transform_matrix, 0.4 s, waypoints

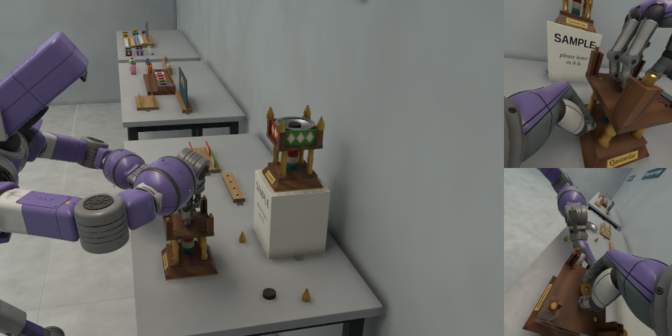R 537 -57 145, 0 0 -100, 13 99 0, 25, tips 15 25 125, 24 65 126, 6 66 126, -10 40 66. L 538 -1 47, 1 -71 -70, -100 0 -1, 0, tips 19 -40 124, 17 -51 124, 7 -44 72, -10 -40 64. Base. Camera 392 -1307 833, 23 89 -40, 97 -24 2
right matrix: -0.991 0.132 0.000 0.537 0.132 0.991 0.004 -0.057 0.001 0.004 -1.000 0.145; gripper: 0.025; thumb: 0.015 0.025 0.125; index: 0.024 0.065 0.126; middle: 0.006 0.066 0.126; ring: -0.010 0.040 0.066
left matrix: -0.007 -1.000 0.007 0.538 -0.703 0.000 -0.711 -0.001 0.711 -0.010 -0.703 0.047; gripper: 0.000; thumb: 0.019 -0.040 0.124; index: 0.017 -0.051 0.124; middle: 0.007 -0.044 0.072; ring: -0.010 -0.040 0.064
base: 0.000 0.000 0.000

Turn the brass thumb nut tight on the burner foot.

right matrix: -0.765 0.644 -0.002 0.538 0.644 0.765 -0.005 -0.058 -0.002 -0.005 -1.000 0.144; gripper: 0.007; thumb: 0.016 0.044 0.120; index: 0.023 0.057 0.123; middle: 0.006 0.058 0.123; ring: -0.010 0.040 0.063
left matrix: 0.000 -1.000 0.006 0.538 -0.713 -0.004 -0.701 -0.001 0.701 -0.004 -0.713 0.040; thumb: 0.015 -0.040 0.124; index: 0.017 -0.053 0.125
base: 0.000 -0.001 0.001
